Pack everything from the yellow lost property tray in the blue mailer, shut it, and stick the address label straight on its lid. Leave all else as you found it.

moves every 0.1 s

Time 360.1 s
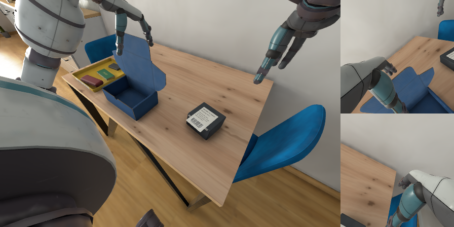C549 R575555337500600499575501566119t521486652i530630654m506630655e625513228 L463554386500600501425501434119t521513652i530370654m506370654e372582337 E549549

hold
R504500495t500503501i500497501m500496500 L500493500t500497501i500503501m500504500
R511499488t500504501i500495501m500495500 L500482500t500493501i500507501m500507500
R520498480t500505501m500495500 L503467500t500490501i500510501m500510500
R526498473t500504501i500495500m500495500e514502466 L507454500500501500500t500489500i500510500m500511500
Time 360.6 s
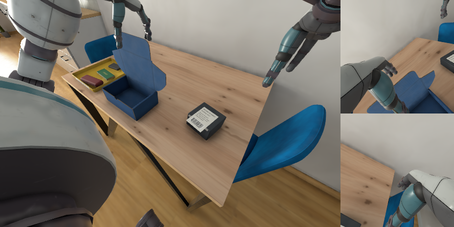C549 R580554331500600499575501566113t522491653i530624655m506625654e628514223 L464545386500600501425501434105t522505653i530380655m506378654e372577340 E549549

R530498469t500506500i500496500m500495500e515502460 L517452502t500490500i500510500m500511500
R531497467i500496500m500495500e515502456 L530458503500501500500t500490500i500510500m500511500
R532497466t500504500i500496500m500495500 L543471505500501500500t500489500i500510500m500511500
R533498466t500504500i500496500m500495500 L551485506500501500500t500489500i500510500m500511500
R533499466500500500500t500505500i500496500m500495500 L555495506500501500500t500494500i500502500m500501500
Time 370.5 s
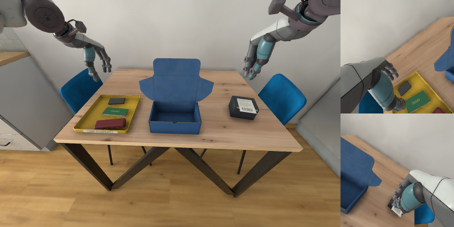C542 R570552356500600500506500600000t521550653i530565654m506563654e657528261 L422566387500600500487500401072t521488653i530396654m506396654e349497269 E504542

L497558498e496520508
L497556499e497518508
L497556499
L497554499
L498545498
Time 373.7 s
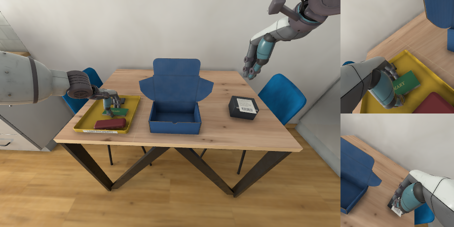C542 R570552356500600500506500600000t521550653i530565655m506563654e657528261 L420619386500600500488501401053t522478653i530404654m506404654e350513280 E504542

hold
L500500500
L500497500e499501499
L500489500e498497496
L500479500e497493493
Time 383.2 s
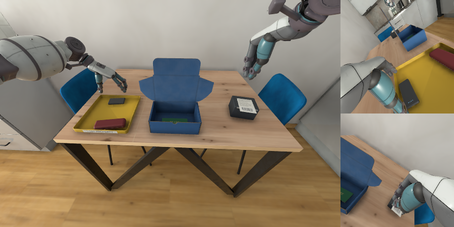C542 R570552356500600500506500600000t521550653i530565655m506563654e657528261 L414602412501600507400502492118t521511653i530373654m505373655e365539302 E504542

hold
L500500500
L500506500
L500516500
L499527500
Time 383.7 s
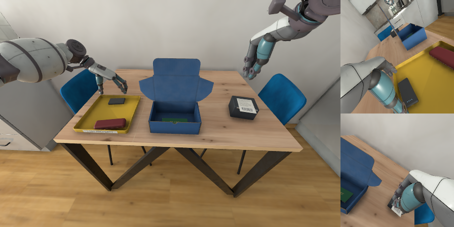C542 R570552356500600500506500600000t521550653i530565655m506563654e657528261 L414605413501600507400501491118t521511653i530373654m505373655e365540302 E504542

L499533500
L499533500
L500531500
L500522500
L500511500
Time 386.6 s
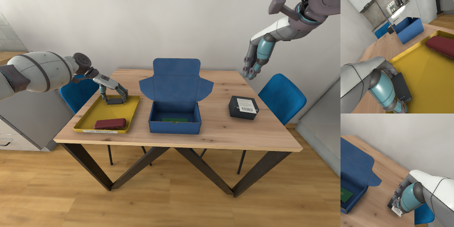C542 R570552356500600500506500600000t521550652i531565655m506563654e657528261 L413618412501600507400501492093t521499653i530386655m506385654e366546303 E504542

L501471500
L501459500
L504455493e492483492
L509458483500501500500e486486487
L517469470500502500500e480487481
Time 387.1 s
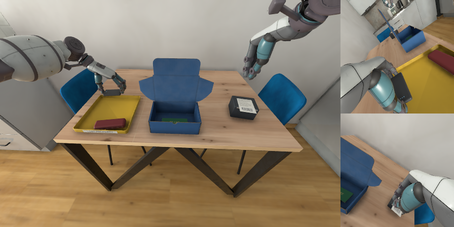C542 R570552356500600500506500600000t521550652i531565655m506563654e657528261 L416599408501600507400501493093t521499653i530386655m506385654e362539300 E504542

L524482459500503500500e477489477
L528491452500504500500e476493474
L530496450499504499500e477499473
Ri499497499 L530496450499504499500
L530498449499504499500
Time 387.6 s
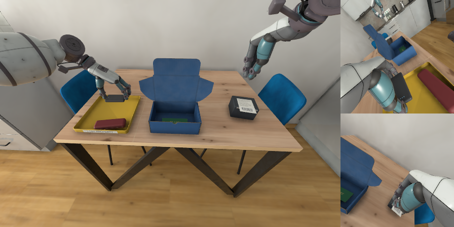C542 R570552356500600500506500600000t521550652i530565655m506563654e657528261 L430595385500600507400500499093t521499653i530386655m506385654e351536287 E504542

L532497451499504499500
L535497454499504499500
L542497461499504499500
L548498469
L553500480e512498516
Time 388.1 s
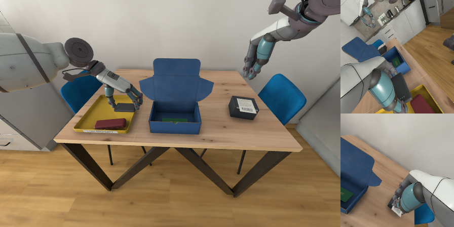C542 R570552356500600500506500600000t521550652i530565655m506563654e657528261 L450594365501600507400501504093t521499653i530386655m506385654e348533282 E504542

L556501490e519499525
Re500500500 L558501497
L558500501
L558498503e532492533
Ri500498500 L558501501e534496533
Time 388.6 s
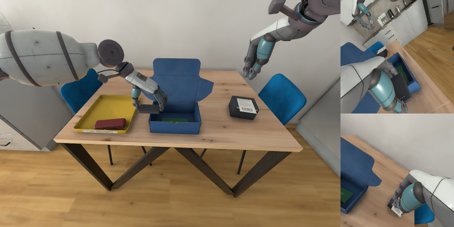C542 R570552356500600500506500600000t521550652i530565655m506563654e657528261 L479594364501600506400501504093t521499653i530386655m506385654e360530297 E504542

L558501502e534497531
Ri500498499 L557501502e538495531
L551501502e534495526
L541499502e530495521
L526501501e519499513
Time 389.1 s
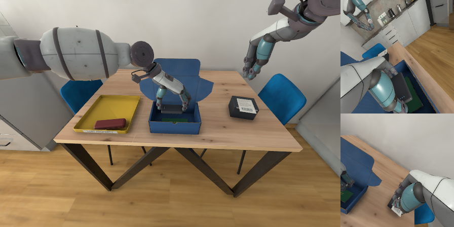C542 R570553356500600500506500600000t521550652i530565655m506563654e657528261 L504595365501600506400501504093t521499653i530386655m506385654e377528311 E504542

Rt500502500
L502499500
hold
hold
L499509502
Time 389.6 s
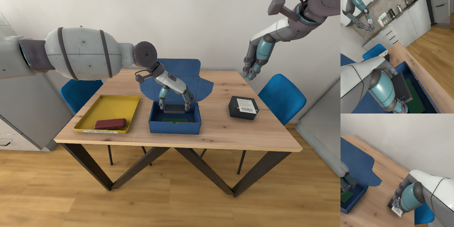C542 R570552356500600500506500600000t521550653i530565655m506563654e657528261 L506595365502600507400502504093t521499653i530386655m506385654e380528313 E504542

L499519504
L499528503
L499530502
L499533500
Ri500497499 L500532500501500500500
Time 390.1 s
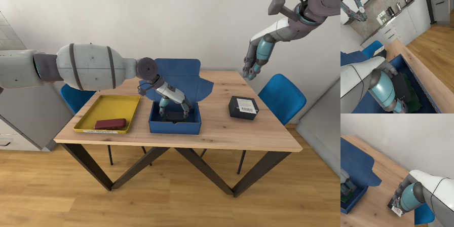C542 R570552356500600500506500600000t521550653i530565655m506563654e657528261 L505609366502600506400502504093t521499653i530386655m506385654e380533314 E504542

L500528500
L500523500e500514501
L500513500
hold
L500503499
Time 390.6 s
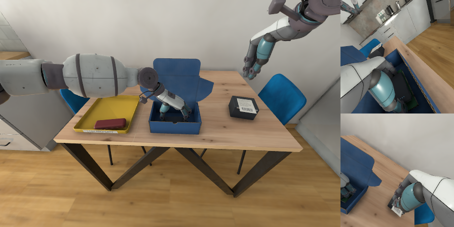C542 R570552356500600500506500600000t521550653i530565655m506563654e657528261 L505616366502600507400502504093t521499653i530386655m506385654e381538314 E504542

Rt501503499
hold
Lt501491500i500506500m500503500
Lt501500500i501500500m500501500
Rt501502499 Lt500501500i500499500m500499500
hold
Lt500500501i500499500m500498500
Li500499500
Lt500503500i500496500m500496500
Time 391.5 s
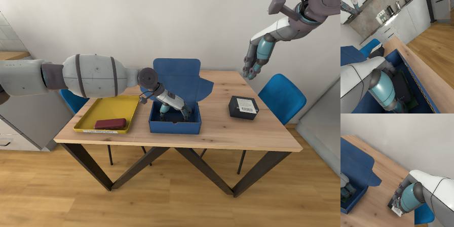C542 R570552356500600500506500600000t521550652i530565655m506563654e657528261 L505616366502600507400502504097t521501654i530384655m506383654e381538314 E504542

Li500495500m500497500
Lt500503500
Li500498500
Lt501502500i500501500
hold
L500497500i500502500m500498500
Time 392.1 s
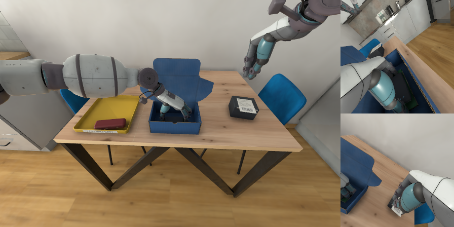C542 R570552356500600500506500600000t521550652i530565655m506563654e657528261 L505616366502600507400502504103t521504654i530380655m506381654e381538314 E504542

L500488500
L500476500m500499500
L500466500t500499500i500499500
L500461499
L500458497
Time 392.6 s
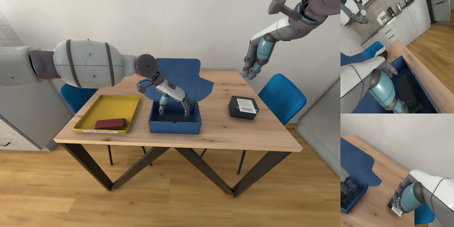C542 R570552356500600500506500600000t521550652i530565655m506563654e657528261 L505602366502600507400502504104t522504654i530380655m505380654e380532313 E504542

L500462496
L500470495
L499482496
L499491499
L500498500e501503501
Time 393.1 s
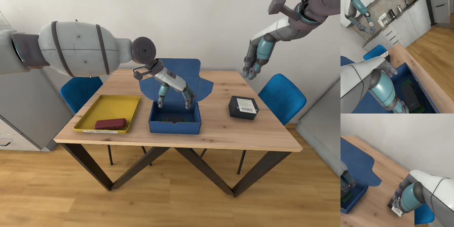C542 R570552356500600500506500600000t521550652i530565655m506563654e657528261 L505591364502600507400501504104t522504654i530380655m505380654e379525312 E504542

hold
hold
L490500500500494500500i500501500m500502500
L479500500499487500500t500496500i500505500m500506500
L471500499499482499500t500493500i500508500m500509500
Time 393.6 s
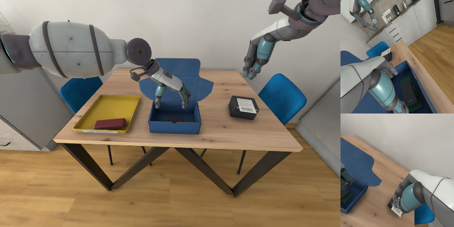C542 R570552356500600500506500600000t521550652i530565655m506563654e657528261 L500591364501600506400501493098t522502654i530383655m506383654e375524309 E504542

L469500499499481499500t500490500i500510500m500510500
L469501499500480499500t500490499i500511500m500511500
L470500500500480500500t500491499i500505500m500505500
L470501500499480500500t500498500i500505500m500505500e477493477
L470500500499480500500t500497500e478498478
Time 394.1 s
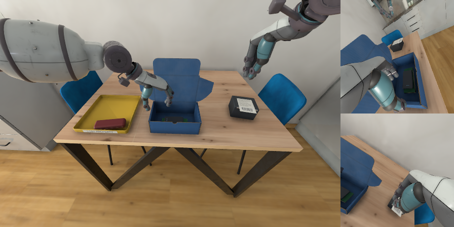C542 R570552356500600500506500600000t521550652i530565655m506563654e657528261 L484592364500600505409502460075t522490653i530395655m506395654e363519298 E504542

L469501500499480499500i500502500m500501500e478499477
L469500500500481500500t500491500i500504500m500502500
L469501499500481500500t500499500i500501500m500501500
L470500500500480500500
L469501500499480500500
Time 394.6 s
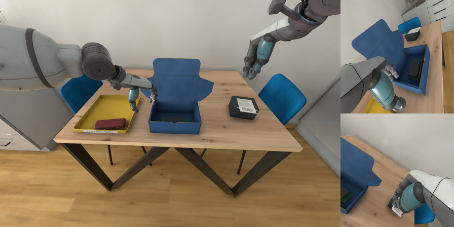C542 R570552356500600500506500600000t521550652i530565655m506563654e657528261 L469592364500600505428503431069t522487653i530398655m506397654e353518286 E504542

L469501500499480500500i500499500
Rt500502500 L469501500499480500500e486506482
L470501500499480500500e485508482
L470502500499480500500
L471503500500481500500
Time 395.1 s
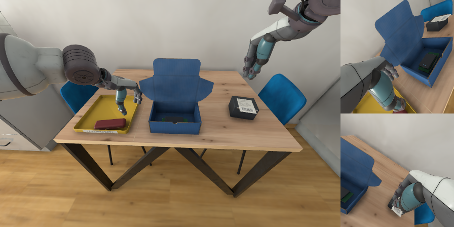C542 R570552356500600500506500600000t521550653i530565655m506563654e657528261 L453593364500600502456502410070t522488653i530397655m506397654e346521277 E504542

L472505500500481500500
L472506500499480500500
L472507500499480501500
L471509500499480501500
L471512500499480500500
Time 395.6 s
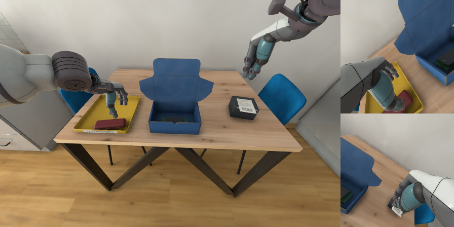C542 R570552356500600500506500600000t521550653i530565655m506563654e657528261 L439596364500600501489501401070t522488653i530397655m506397654e342523271 E504542

L472513500499481500500e496509494
L475514500499482500500e496508495
L479513500500485501500e497507497
L488508500500491501500
L496503500500496501500
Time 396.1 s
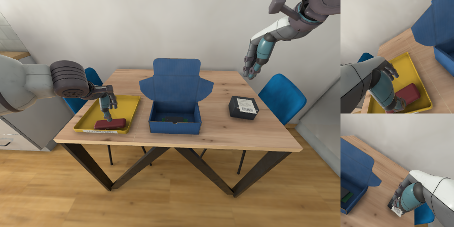C542 R570552356500600500506500600000t521550653i530565655m506563654e657528261 L429602364500600500513500401070t522488653i530397655m506397654e340527268 E504542

hold
hold
L500500500
L500504500
L501510499
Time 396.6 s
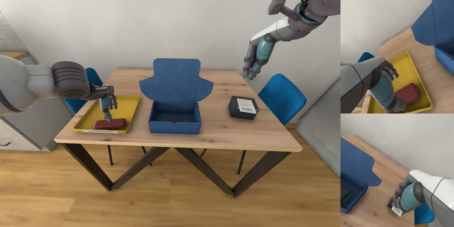C542 R570552356500600500506500600000t521550653i530565655m506563654e657528261 L429603364500600500514500401070t522488653i530397655m506397654e340527269 E504542

Rt501502499 L502518499
Rt501503499 L502523499500501500500
L502524500
L501521500
Rt501502499 L501515502
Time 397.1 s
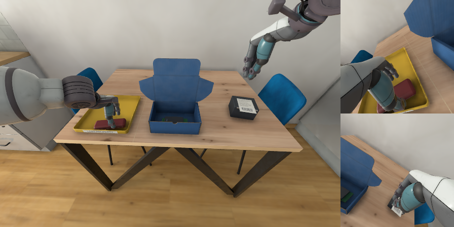C542 R570552356500600500506500600000t521550653i530565655m506563654e657528261 L430613363500600500513500401070t522488653i530397655m506397654e341529271 E504542

L500507507
L499501510
L498499512
hold
L500500499
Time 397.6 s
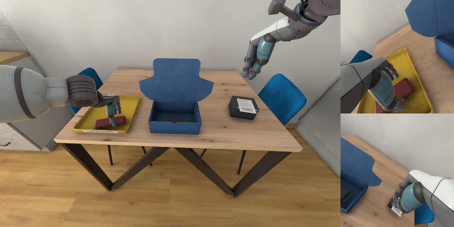C542 R570552356500600500506500600000t521550652i530565655m506563654e657528261 L430614367500600500513500401071t522488653i530397655m506397654e342529273 E504542

L501502494e497506497
L501506495e498506498
L500509498
L500508500
L500505501
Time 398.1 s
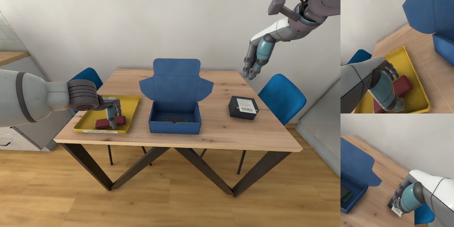C542 R570552356500600500506500600000t521550652i530565655m506563654e657528261 L430617366500600500513500401071t522488653i530397655m506397654e342531273 E504542

hold
hold
hold
Lt500496500i500503500m500503500
Lt500493500i500507500m500507500
Lt500490500i500510500m500510500
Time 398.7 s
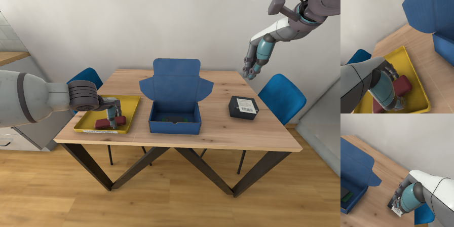C542 R570552356500600500506500600000t521550652i530565655m506563654e657528261 L430617366500600500513500401061t522483653i530402655m506401654e342531273 E504542

Lt500489500i500511500m500511500
Lt500497500i500502500m500501500
Lt500491499i500505499m500500499
Lt501484497i500509498m500501498
Lt501484497i500511498m500503499
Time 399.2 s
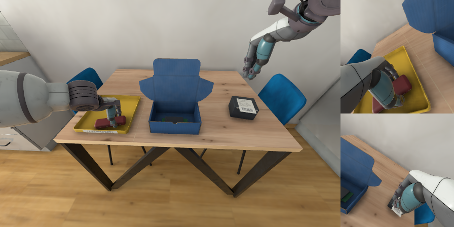C542 R570552356500600500506500600000t521550652i530565655m506563654e657528261 L430617366500600500513500401051t521477653i530405655m506406654e342531273 E504542

Lt502483497i500513498m500506499
Li500514498
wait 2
L500489500
Rt501503500 L500476500
L502462500
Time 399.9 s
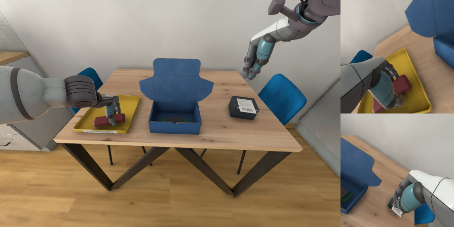C542 R570552356500600500506500600000t521550653i530565655m506563654e657528261 L430612366500600500513500401051t521478653i530406655m506407654e342529272 E504542

L505457499500501500500
Rt501502499 L516456497500506500500e502486499
L528460496500511500500e505488505
L541471495499512500500
L550481497499510500500
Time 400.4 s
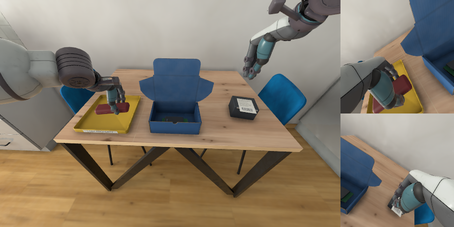C542 R570552356500600500506500600000t521550653i530565655m506563654e657528261 L443593364500600500500500400051t521478653i530406655m506407654e344522274 E504542

L556492498499506500500
L557496500500503500500e534484541
L557498501e537487542
L557500501e540490542
L557500501e544489541
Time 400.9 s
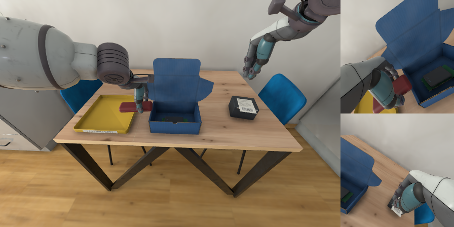C542 R570552356500600500506500600000t521550653i530565655m506563654e657528261 L471592364500600500496500400051t521478653i530406655m506407654e361514294 E504542

L557500501e546491539
L557500501e549491537
L557501501501500500500e549491534
L556500501e552494532
L553500501e548498528
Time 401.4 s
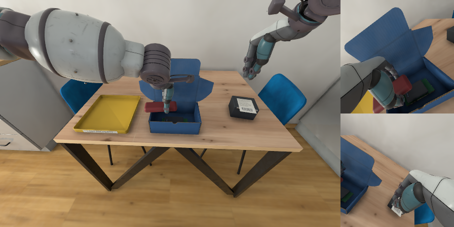C542 R570552356500600500506500600000t521550653i530565655m506563654e657528261 L500592364500600500496500400051t521478653i530406655m506407654e385510312 E504542

L540500501e533513522
L523500500e513530515
Re501501500 L513500500e502550513
L510500499500501500500e501566512
L507500501e502566509
